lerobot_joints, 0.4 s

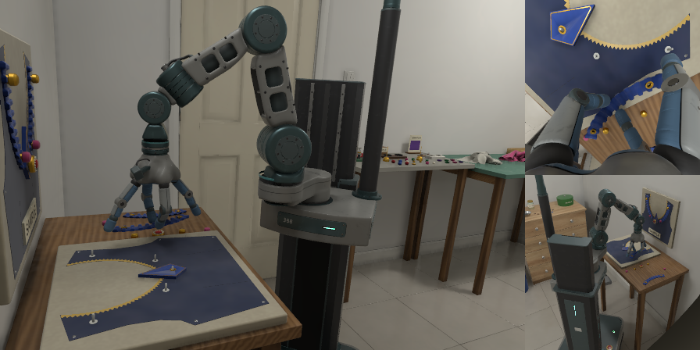R joints 11 47 7 128 1 45 64, 380 -282 83, -1 0 -100, -53 -85 0, 19, tips 0 -18 156, 106 0 151, 0 19 157, -106 0 151. Torso joints 555. Base. Camera 1093 221 400, -92 -32 -22, -34 94 6
{"j1.pos": 10.7, "j2.pos": 46.7, "j3.pos": 7.5, "j4.pos": 127.5, "j5.pos": 0.6, "j6.pos": 45.4, "j7.pos": 64.2, "grip.pos": 12, "thumb_x.pos": 0.0, "thumb_y.pos": -18.3, "thumb_z.pos": 156.4, "index_x.pos": 106.3, "index_y.pos": 0.0, "index_z.pos": 151.0, "middle_x.pos": 0.0, "middle_y.pos": 19.3, "middle_z.pos": 156.7, "ring_x.pos": -106.4, "ring_y.pos": 0.0, "ring_z.pos": 150.9, "t1.pos": 554.8, "forward.pos": 0.0, "left.pos": 0.0, "turn_left.pos": 0.0}

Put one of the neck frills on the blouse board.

{"j1.pos": 2.9, "j2.pos": 37.4, "j3.pos": 16.4, "j4.pos": 115.2, "j5.pos": -0.1, "j6.pos": 48.5, "j7.pos": 76.0, "grip.pos": 2, "thumb_x.pos": 0.0, "thumb_y.pos": -15.3, "thumb_z.pos": 154.6, "index_x.pos": 105.9, "index_y.pos": 0.0, "index_z.pos": 151.2, "middle_x.pos": 0.0, "middle_y.pos": 13.3, "middle_z.pos": 153.6, "ring_x.pos": -106.0, "ring_y.pos": 0.0, "ring_z.pos": 151.2, "t1.pos": 554.8, "forward.pos": 0.1, "left.pos": 0.0, "turn_left.pos": 0.0}
